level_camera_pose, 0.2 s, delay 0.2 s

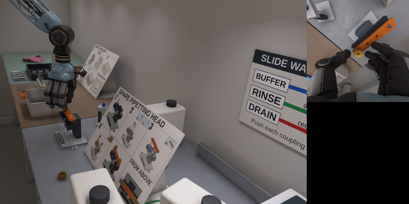R -352 436 1031, -1 100 0, -24 0 -97, 41, tips 0 -33 176, 30 46 178, 0 31 178, -30 46 178. Camera 592, 3 37 93, 100 -8 0
R412609508499600500476500403041t500500500i500500500m500500500r500500500

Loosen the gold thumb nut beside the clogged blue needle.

R412609508499600500413499451041
